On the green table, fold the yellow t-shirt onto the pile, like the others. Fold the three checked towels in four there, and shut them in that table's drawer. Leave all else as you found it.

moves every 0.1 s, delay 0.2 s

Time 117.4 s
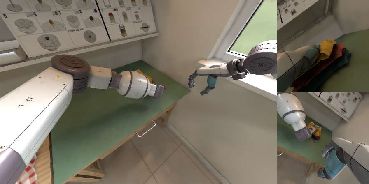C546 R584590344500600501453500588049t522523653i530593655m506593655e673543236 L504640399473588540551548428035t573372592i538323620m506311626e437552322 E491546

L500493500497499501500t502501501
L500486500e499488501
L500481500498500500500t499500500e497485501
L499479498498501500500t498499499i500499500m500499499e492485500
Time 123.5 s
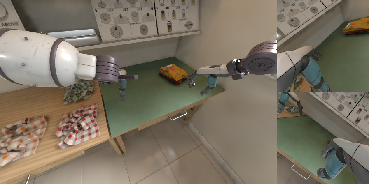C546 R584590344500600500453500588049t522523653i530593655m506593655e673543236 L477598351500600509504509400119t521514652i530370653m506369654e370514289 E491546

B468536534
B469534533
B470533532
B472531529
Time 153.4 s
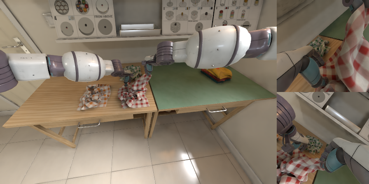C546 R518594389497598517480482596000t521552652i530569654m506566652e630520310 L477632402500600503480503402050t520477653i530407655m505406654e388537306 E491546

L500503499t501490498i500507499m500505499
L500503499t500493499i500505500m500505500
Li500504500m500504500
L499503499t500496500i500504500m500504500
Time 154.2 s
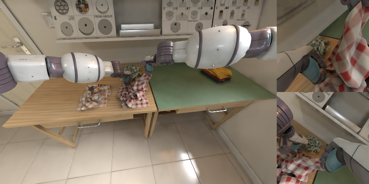C546 R518594389496598517480482596000t521552652i530569654m506566652e630520310 L477633401500600504480504402015t522455650i530423653m506417653e387538305 E491546

Lt499507502i500497501
Li500497501
L499505499t499509503i500496502m500499501
L499505498t499509503i500497501m500500501
L499505498t499509503i500497501m500499501
L499505498t500505502i500501500m500503500
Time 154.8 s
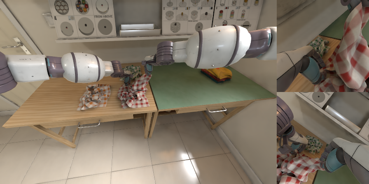C546 R518594389496598517480482596000t521552652i530569654m506566652e630520310 L477632402500600504480504402019t522458651i530420654m506418654e387538306 E491546

Lt500501500i500503499m500502499
L499505499t501494498i500508498m500504498
Lt501489497i500510497m500504498
L499504499t501489497i500509498m500504499
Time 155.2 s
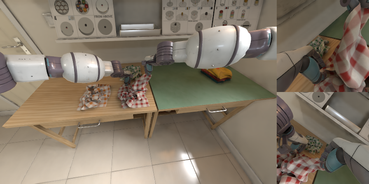C546 R518594389496598517480482596000t521552652i530569654m506566652e630520310 L477632401500600503480503402018t521458652i530421654m506420654e387538305 E491546

hold
L499503500t501495499m500502500
L499503499t501495499i500504499m500502500
L499504499t501494499
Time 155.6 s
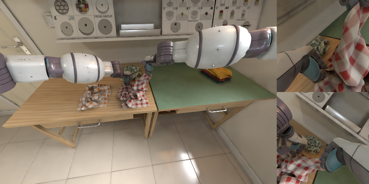C546 R518594389497598517480482596000t521552652i530569654m506566652e630520310 L477633401500600503480503402005t522451650i530428652m506424653e387538305 E491546

Li500505499m500502500
Lt501494499i500506499m500502500
L499504499t501493498m500503500
Li500507499
L499505499t501492497i500508498m500503499
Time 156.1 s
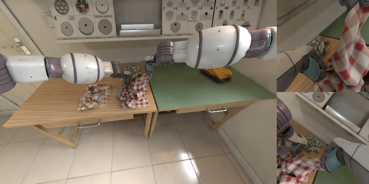C546 R518594389497598517480482596000t521552652i530569654m506566652e630520310 L477633400500600504480504402002t522450651i530428653m506426653e386538305 E491546

L499505498
hold
L499505498
hold
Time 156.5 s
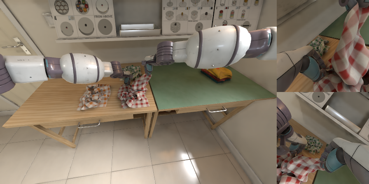C546 R518594389496598517480482596000t521552652i530569654m506566652e630520310 L476632400501600504480504402001t522449651i530429654m506428653e386538305 E491546

hold
hold
L499504499
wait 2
L499498499
R500500500 L499491499500499499500
R500499500 L499486499
L499483498501499500500
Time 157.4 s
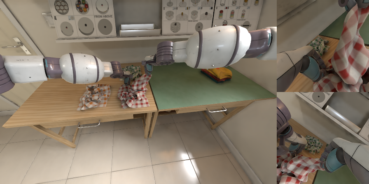C546 R518594388497598517480482596000t521552652i530569654m506566652e630520310 L476632399500600504480504402001t522449651i530429653m506428653e386538304 E491546

R501498499 L499483497501499500500
R501498499 L499483497501498500500e496490497
R501498500 L497482497501498500500e495488496
R501498500 L496481495501498500500e494488495
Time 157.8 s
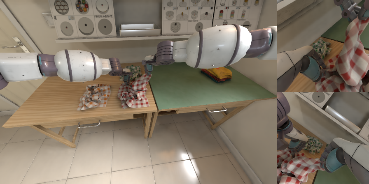C546 R518594388496598517480482596000t521552652i530569654m506566652e631520310 L476625399501600505482505402001t522450651i530430653m506428653e383535303 E491546

R501497499501501500500 L495481493501497500500e491491493
R501496499 L495480491502496500500e490491492
R501496499501500500500 L494480490502496500500e489491491
R502495499 L494478489503496500500e490488491
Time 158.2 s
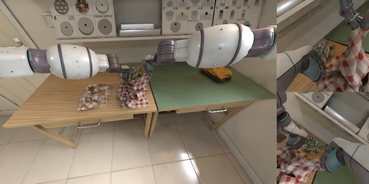C546 R519592388497598518481482596000t521552652i530569654m506566652e631520309 L474617397501600507485507401001t522450651i530430653m506428653e380531300 E491546

R502496498502500500500 L493479488503496500500e489488490
R502494498 L493477488503496500500
R502494497501500501500 L494477487502496500500
R502492497502500501500 L496474488503496500500
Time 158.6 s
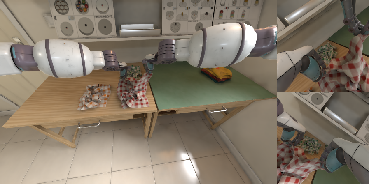C546 R519590388496598520481480596000t521552652i530569654m506566652e632519308 L472608392501599512492512401001t521450651i530430653m506428653e376526296 E491546

R502492497 L497475488503497500500e492489491
R502491497502500500500 L498476488503497500500e494487492
R501489497502500500500 L498475489503497500500e496485493
R502488496502500500500 L499475489503497500500
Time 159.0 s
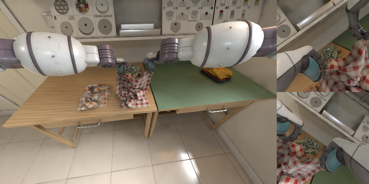C546 R520587386496597522481478596000t521552652i530569654m506566652e634519307 L469597387501599517497517401001t521450651i530430653m506428653e371522292 E491546

R501484497503500501500 L500474490504497500500
R502484496 L500476490503497501500
R502483495502500500500 L500477490503498501500
R501482495503500500500 L500477490503498500500e498488494
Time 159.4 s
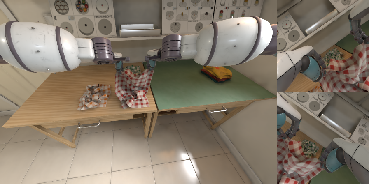C546 R521582385495596526481474595000t521551652i530569654m506566652e636517305 L469586382500597523502523403001t521449651i530430653m506428653e369517289 E491546

R501481496503500500500 L499478491503498500500e498488494
R501481496502500501500 L500479491503498501500e498489495
R501481495502500501500 L500480492503498501500e500488496
R502482495502500500500 L501482492503498500500
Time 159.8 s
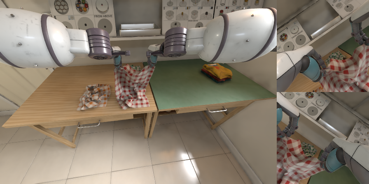C546 R522574383495595529481470594000t521551652i530569654m506566652e638514302 L469576378499596527505527404001t521449651i530430653m506428653e367513286 E491546

R502483496502500500500 L501482493503499500500
R501483496502500501500e504499495 L500483493502499501500
R501484496502500501500 L500485494502499501500
R501484496502500500500 L501485494502499500500
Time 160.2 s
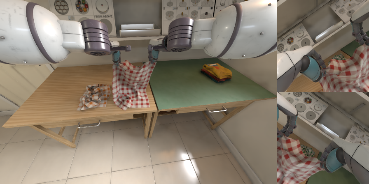C546 R522566381494594532481467593000t521551652i530569654m506566652e639512300 L469567375498595532507532406001t521449650i530429653m506428653e367509284 E491546

R501483496503500500500 L501484494503499500500e499492496
R501485496 L501486494e501491497
R501491498501500500500 L500492496501499501500e501495499
Le500499500
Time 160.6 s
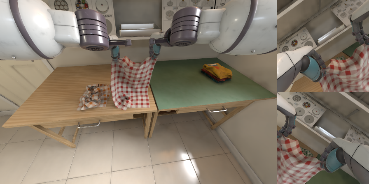C546 R522558379493593536482463591000t521551652i530569654m506566652e641510297 L469560372497593536508536407001t521449650i530429653m506428653e366506282 E491546

L500501501500500500500
hold
hold
hold
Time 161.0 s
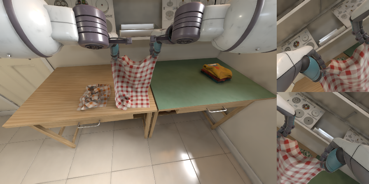C546 R523556379493593537482463591000t521551652i530569654m506566652e641510297 L469558371496593537509537407001t521449650i530429653m506428653e366505282 E491546

R500499499 L500499499
R499499499
hold
hold
